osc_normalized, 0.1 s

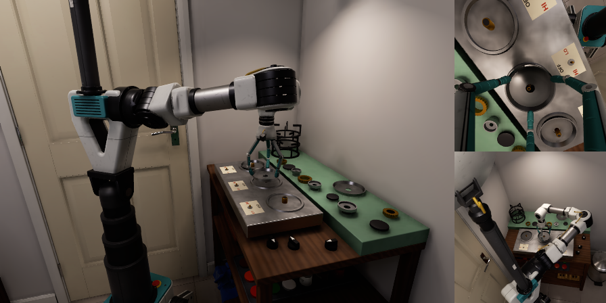R 339 -498 911, 0 0 -100, 46 89 0, 101, tips 0 -56 199, 50 29 200, -49 29 200. Base. Camera -636 -699 1335, 89 34 -32, 34 -94 -3

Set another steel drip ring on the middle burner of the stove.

[0.009, -0.007, -0.002, 0.000, 0.000, 0.000, 0.01, 0.000, 0.000, 0.000, 0.000, 0.000, 0.000, 0.000, 0.000, 0.000, 0.000, 0.000, 0.000]
